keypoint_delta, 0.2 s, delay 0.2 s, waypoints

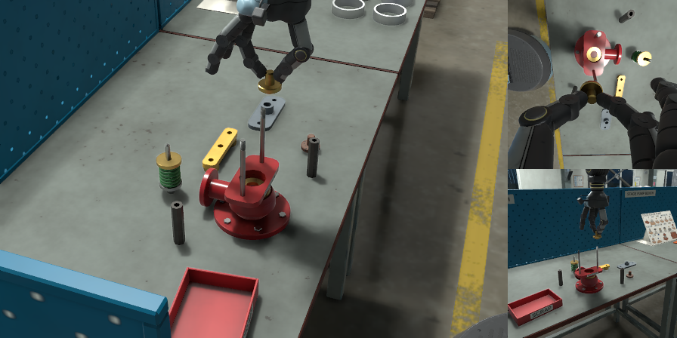R 35 579 1043, -4 100 2, -94 -4 34, 11, tips 0 -19 176, 30 95 176, 0 16 178, -30 95 176. Camera 881, 1 61 79, 100 -1 0

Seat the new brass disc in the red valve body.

R473631464488500502509501494t500509497m500485494r500500500
